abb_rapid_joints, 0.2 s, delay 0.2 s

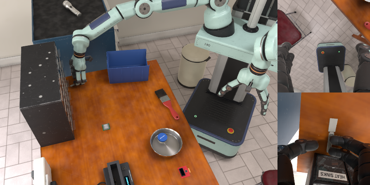R joints 46 70 5 31 -34 57 -114, 656 -780 13, 24 -15 -96, 52 86 0, 23, tips 0 -23 158, 15 22 159, -15 22 160. L joints -32 37 -20 100 -26 60 96, 575 94 255, 0 0 -100, 0 -100 0, 152, tips 0 92 177, 15 -91 178, -15 -91 178. Torso joints 541. Camera 1392 41 1084, -58 -32 -75, -48 88 0
T_ROB_R: MoveAbsJ [46.0,70.3,5.3,31.4,-33.9,57.5,-113.7], vmax, fine, tool0;
T_ROB_R: g_MoveTo 22.7;
T_ROB_R: Set_thumb [0.0,-23.4,158.3];
T_ROB_R: Set_index [15.2,21.6,159.3];
T_ROB_R: Set_middle [-15.2,21.9,159.9];
T_ROB_L: MoveAbsJ [-32.4,36.9,-19.7,99.6,-25.8,59.9,96.3], vmax, fine, tool0;
T_ROB_L: g_MoveTo 152.3;
T_ROB_L: Set_thumb [0.0,92.1,176.5];
T_ROB_L: Set_index [15.2,-90.6,178.0];
T_ROB_L: Set_middle [-15.2,-90.6,178.0];
Set_torso [540.6];

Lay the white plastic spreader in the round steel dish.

T_ROB_R: MoveAbsJ [46.8,66.0,5.2,41.0,-33.3,51.4,-110.1], vmax, fine, tool0;
T_ROB_R: Set_thumb [0.0,-22.8,158.0];
T_ROB_R: Set_index [15.2,22.0,159.7];
T_ROB_R: Set_middle [-15.2,22.0,159.8];
